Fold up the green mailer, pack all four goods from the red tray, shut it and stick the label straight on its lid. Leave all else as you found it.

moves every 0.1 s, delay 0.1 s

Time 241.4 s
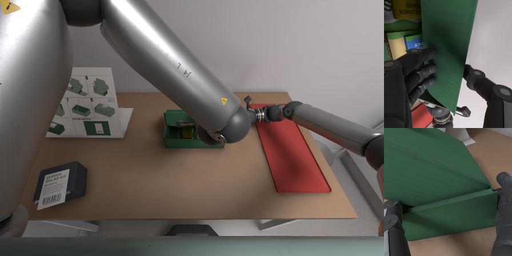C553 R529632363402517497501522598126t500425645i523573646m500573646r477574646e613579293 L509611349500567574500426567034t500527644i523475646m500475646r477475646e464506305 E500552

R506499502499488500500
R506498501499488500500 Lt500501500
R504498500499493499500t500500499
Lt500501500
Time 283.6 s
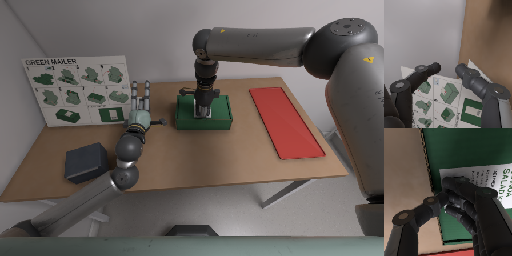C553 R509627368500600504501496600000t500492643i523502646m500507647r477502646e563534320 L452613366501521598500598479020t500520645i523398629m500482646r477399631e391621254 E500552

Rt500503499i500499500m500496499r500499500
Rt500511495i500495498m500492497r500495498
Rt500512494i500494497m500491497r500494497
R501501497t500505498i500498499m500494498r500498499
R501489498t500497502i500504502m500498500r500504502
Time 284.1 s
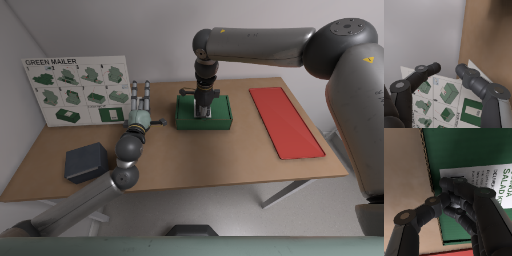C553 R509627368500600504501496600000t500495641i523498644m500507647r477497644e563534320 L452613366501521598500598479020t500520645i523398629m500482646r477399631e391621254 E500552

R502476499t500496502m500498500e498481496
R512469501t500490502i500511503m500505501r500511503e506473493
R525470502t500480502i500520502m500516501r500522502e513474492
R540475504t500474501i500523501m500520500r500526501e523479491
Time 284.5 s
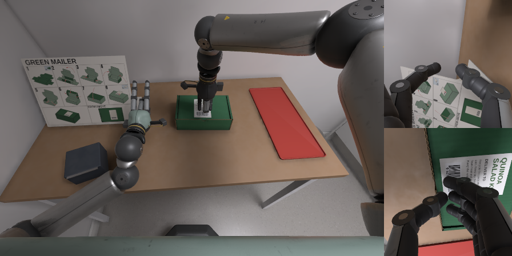C553 R514616369500600504501496600009t500486644i523509647m500512648r477509647e567525317 L452613366501521598500598479020t500520645i523398629m500482646r477399631e392621253 E500552

R549479506t500478500i500524499m500522499r500519499e529484490
R553481506i500516499r500515499e532489489
R552481506t500494500e528491489
R551481505i500504500e525491489
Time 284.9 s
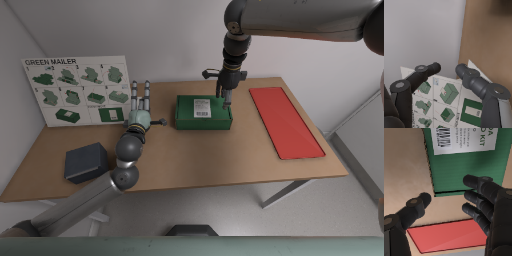C553 R535607372500600504501496600050t500465644i523531646m500533647r477531646e580518312 L452613366501521598500598479020t500520645i523398629m500482646r477399631e391621253 E500552

R552480506m500501499e523491489
R552480506e517487488
R548481506t500501500m500499500e512486488
R530488503e505491493
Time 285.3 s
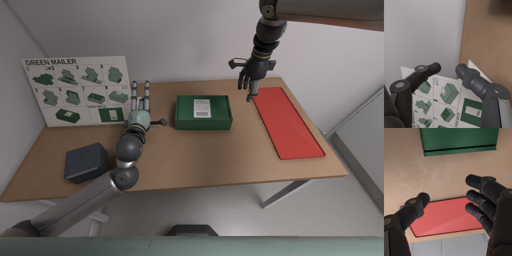C553 R558599375500600504501496600051t500465645i523533646m500534646r477533646e589513306 L452613366501521598500598479020t500520645i523398629m500482646r477399631e391621253 E500552

R509496500
hold
hold
hold
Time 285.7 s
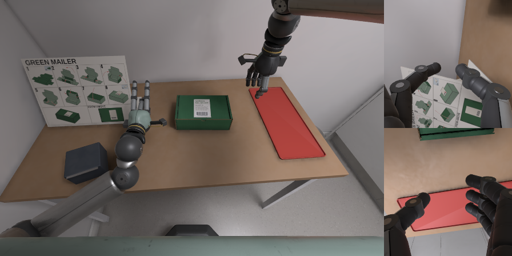C553 R560598375500600504501496600050t500465645i523533646m500533647r477533646e590512305 L452613366501521598500598479020t500520645i523398629m500482646r477399631e391621253 E500552

hold
hold
hold
hold
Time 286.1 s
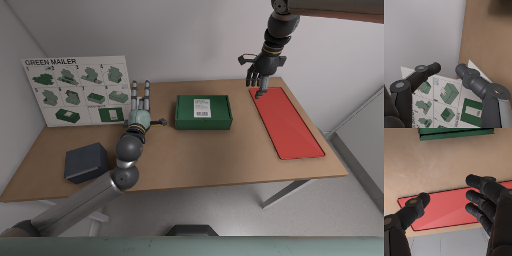C553 R560598375500600504501496600050t500465645i523533646m500533647r477533646e590512305 L452613366501521598500598479020t500520645i523398629m500482646r477399631e391621253 E500552

hold
hold
hold
hold
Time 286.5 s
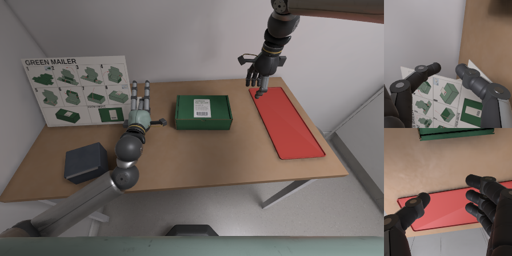C553 R560598375500600504501496600050t500465645i523533646m500533647r477533646e590512305 L452613366501521598500598479020t500520645i523398629m500482646r477399631e391621253 E500552

done
